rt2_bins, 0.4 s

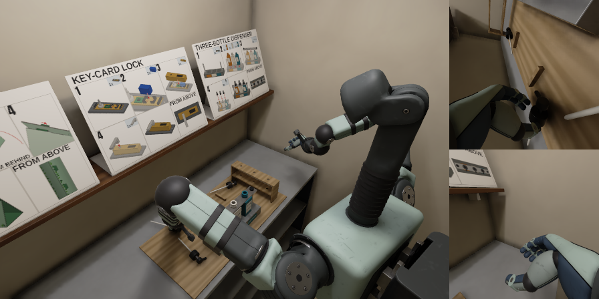R 527 -299 229, 71 28 -64, 38 -93 1, 46, tips 13 10 104, 17 69 105, 4 68 105, -10 69 102. L 588 259 44, 39 33 -86, -60 80 3, 34, tips 12 -15 104, 20 -61 105, 5 -62 105, -8 -36 47. Base. Camera -100 490 866, 68 -48 -56, -58 -82 -1

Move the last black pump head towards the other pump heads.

0 128 128 128 128 128 128 111 128 128 128 128 128 128 128 128 128 128 128 128 134 85 176 88 140 157 89 128 135 128 128 120 128 128 121 128 128 129 134 128 128 128
